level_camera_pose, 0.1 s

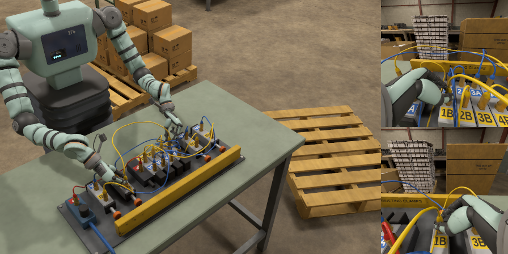R -213 944 865, 62 72 30, 38 5 -92, 3, tips 13 26 104, 14 47 105, 5 38 53. L -66 943 1085, -28 72 -63, -93 -3 37, 2, tips 15 -30 104, 15 -51 106, 6 -38 52. Base. Camera 1036, 1 63 78, 100 -2 0
R447736466562572530538505408003t500500500i500500500m500500500 L484736521472572437407497537002t500500500i500500500m500500500 B500500500

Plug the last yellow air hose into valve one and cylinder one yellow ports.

R447737466561573532541506409000t502523491i504477488 L484736521470573438408496539000t501477490i502523490
